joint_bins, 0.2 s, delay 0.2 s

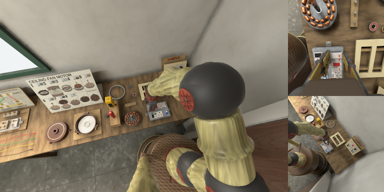R joints -43 -1 50 107 -2 25 -79, 328 270 72, 1 -1 -100, 83 55 0, 43. Torso joints 239. Camera 32 216 908, 39 15 -91, 35 -94 0

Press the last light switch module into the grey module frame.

128 128 128 128 128 128 128 65 128
